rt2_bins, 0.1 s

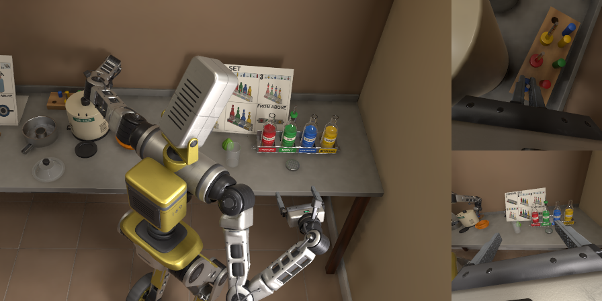R 250 -323 299, 65 75 -16, 76 -64 7, 110. L 269 730 55, -40 30 -87, 60 80 0, 9. Base. Camera -707 -684 1588, 55 38 -75, 62 -78 6

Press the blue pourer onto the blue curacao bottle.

0 128 128 128 128 128 128 0 128 128 128 128 128 128 255 128 128 128
